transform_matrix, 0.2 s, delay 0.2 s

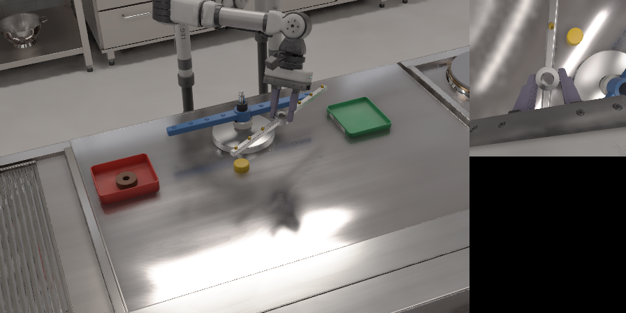R 816 52 130, 37 -24 -90, -53 -85 0, 35. Camera 2325 -223 1152, -80 8 -60, 13 99 -4
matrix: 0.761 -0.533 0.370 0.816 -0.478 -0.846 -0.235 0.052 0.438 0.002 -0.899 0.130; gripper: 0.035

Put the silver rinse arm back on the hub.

matrix: 0.590 -0.757 0.279 0.745 -0.679 -0.653 -0.336 -0.002 0.437 0.008 -0.900 0.174; gripper: 0.022
